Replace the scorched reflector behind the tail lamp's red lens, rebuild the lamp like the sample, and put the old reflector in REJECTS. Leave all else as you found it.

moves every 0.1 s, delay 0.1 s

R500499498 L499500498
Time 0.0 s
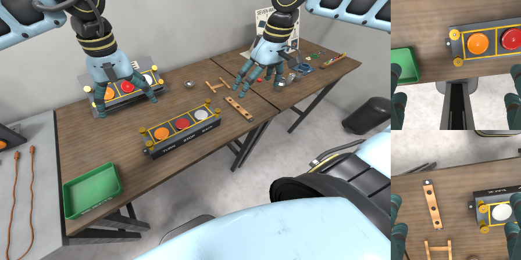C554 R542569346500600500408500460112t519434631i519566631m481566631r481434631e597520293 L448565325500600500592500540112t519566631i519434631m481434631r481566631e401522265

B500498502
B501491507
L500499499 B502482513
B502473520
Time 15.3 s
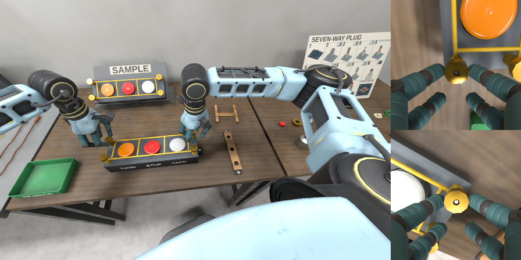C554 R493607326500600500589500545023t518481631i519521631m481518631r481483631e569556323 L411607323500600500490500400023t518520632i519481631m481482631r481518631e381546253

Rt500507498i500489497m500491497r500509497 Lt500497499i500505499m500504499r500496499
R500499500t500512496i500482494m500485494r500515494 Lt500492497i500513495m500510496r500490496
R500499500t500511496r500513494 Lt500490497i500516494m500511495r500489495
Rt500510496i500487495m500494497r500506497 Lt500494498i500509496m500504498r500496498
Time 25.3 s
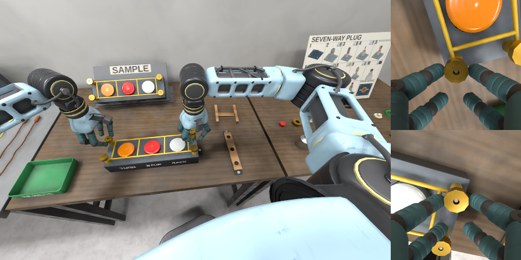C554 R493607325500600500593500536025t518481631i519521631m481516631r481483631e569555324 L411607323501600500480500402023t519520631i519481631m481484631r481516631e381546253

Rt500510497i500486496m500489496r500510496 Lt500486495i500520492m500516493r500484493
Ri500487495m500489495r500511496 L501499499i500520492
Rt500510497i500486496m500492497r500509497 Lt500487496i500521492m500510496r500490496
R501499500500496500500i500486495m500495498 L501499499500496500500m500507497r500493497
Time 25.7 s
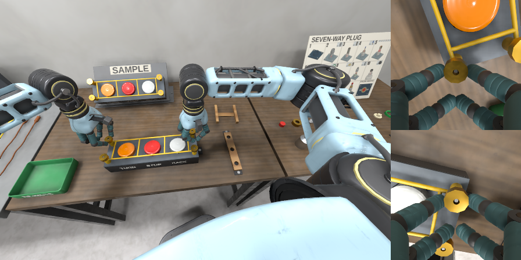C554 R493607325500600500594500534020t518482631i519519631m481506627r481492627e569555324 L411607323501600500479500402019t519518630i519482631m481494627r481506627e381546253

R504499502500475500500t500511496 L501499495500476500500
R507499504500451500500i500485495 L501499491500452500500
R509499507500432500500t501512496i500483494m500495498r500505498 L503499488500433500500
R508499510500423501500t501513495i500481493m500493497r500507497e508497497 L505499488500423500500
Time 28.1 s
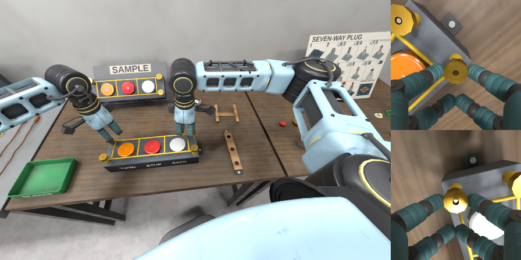C554 R487607331500600500480500402023t519481631i519520631m481506627r481492627e563552326 L419606325500600500428500570022t518519631i519480631m481493627r481507627e385544257

R508500509500578500500t500494500i500507500m500513502r500489502 L505500487501579500500t500507500i500493500m500488502r500512502
R509500508500580500500i500503500m500514503r500488503 L503500487500580500500t500506500i500496500m500487503r500513503
R511500505500581500500t500498500m500512503r500489503 L499500487500581500500t500502500i500499500m500489503r500511503
R512500503500581500500i500499500m500508502r500493502 L497500487501581500500m500493502r500507502e494500492
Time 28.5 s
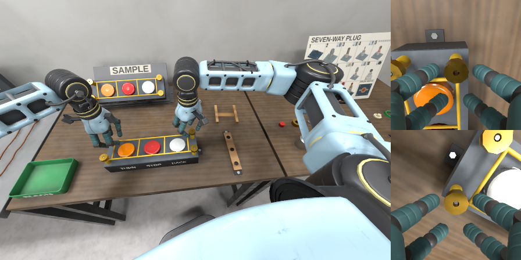C554 R489607334500600500408500460035t519475631i519525631m481520630r481480630e565554325 L421607321501600500517500599035t518526631i519475631m481480630r481520630e383545255

R513499500500581500500r500496501 L494499488501581500500m500495501r500504501
R513499497500581500500r500497501e512500496 L492499489501581500500t500499500r500503501
R512499494500582500500e511500496 L490499491501581501500
R510499492500582500500r500499500e508498497 L489500494501582501500
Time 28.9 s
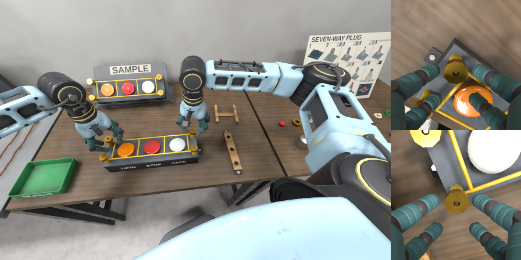C554 R493607334500600500412500547034t519475631i519525631m481524631r481476631e569554324 L418607318501600500587499549033t518525631i519475631m481476631r481524631e380544252

R508500490500582500500 L488500497500582501500
R506500488500581500500 L488500499500582500500
R504499487500581500500 L488499502500581500500
R502499486500581500500 L489499505500581500500i500501500r500499500
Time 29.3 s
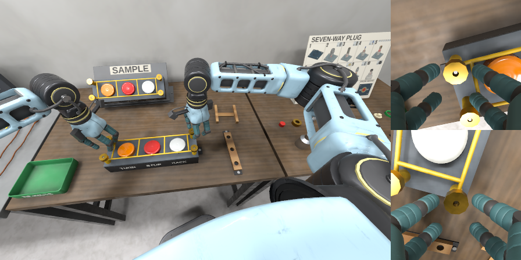C554 R495607331500600500471500596034t519475631i519525631m481524631r481476631e571554323 L415607318500600500596500472033t518525631i519475631m481476631r481524631e379545250

R499499486500581500500t500504499i500494499m500495499r500506499e497500501 L490499507501581500500t500496499i500507498m500505499r500493498
R496500487500581500500t500505500i500496500m500496500r500504500 L493500509501581500500t500495500i500505500m500504500r500495500e504500506
R493500489500582500500t500510500i500494500r500504500 L495500511501581500500i500505500m500509500r500495500
R492500490500578500500t500504501m500497501r500504501 L498499511501577501500t500496501i500504501m500503501r500496501
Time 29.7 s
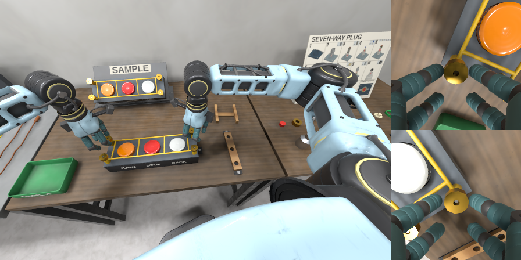C554 R495606327500600500557500582026t519479631i519521631m481521630r481479631e571554323 L412606321501600500538500408025t518521631i519480631m481479630r481520631e380546251

R494500493500557500500t500502500i500501500m500496500r500504500 L500499508501557501500t500495500i500505500m500504500r500496500
Rt500499499m500496500r500505500 Lt500498499i500503499
R499499498500514500500t500504499i500497499m500498499r500503499 L500500501500514500500t500493497i500511496m500509497r500491496
Rt500509497i500488497m500492497r500509497 Lt500489495i500518492m500515493r500485493
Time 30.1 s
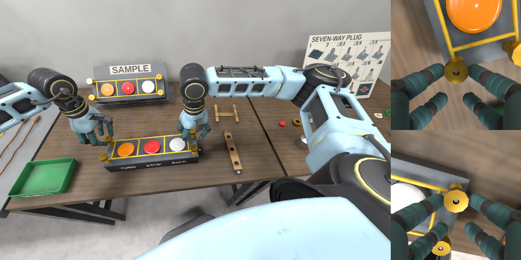C554 R493607325500600500593500536024t519481631i519521631m481517631r481484631e569555324 L412606323500600500479500402022t518519631i519481631m481485630r481514630e381546253

Rt500513496i500482494m500486494r500514494 Lt500487495i500520491m500516492r500484492
Ri500483494m500487495 Lt500487496i500521492m500512495r500488495
Rt500514495i500482493m500490496r500510495 Lr500493497
R501499500500496500500i500481493m500493497 L500499498500496500500
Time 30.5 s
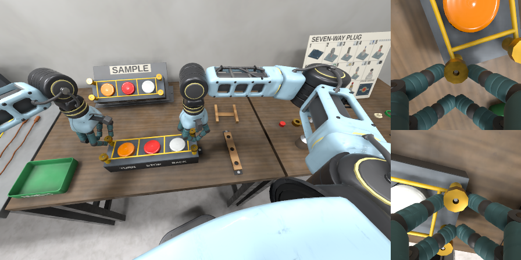C554 R493607325500600500594500534020t518482631i519518631m481507627r481494627e569555324 L411606323500600500478500402020t518518631i519482631m481494627r481506627e381546253

R504499502500475500500 L500499495500475500500
R507499505500451500500 L501499491500451500500
R508499507500432500500 L502499488500433500500
R507499509500423501500e506495498 L504499488500424500500
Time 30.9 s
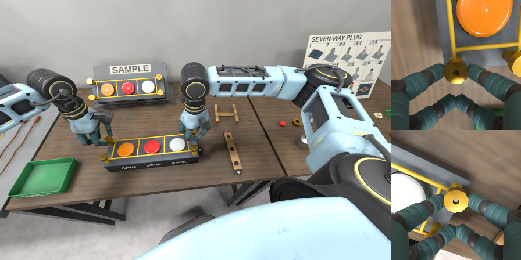C554 R494607326501600500573500569020t518483631i519519631m481506627r481494627e570555323 L412606321500600500519500402019t518518631i519482631m481494627r481506627e380546251

R505499511500419501500 L507499489499420500500e497497495
R503499512500418501500 L509499490499419499500e499495498
R500499512500419500500 L511499492500419499500
R498499512500419500500 L512499494500419500500
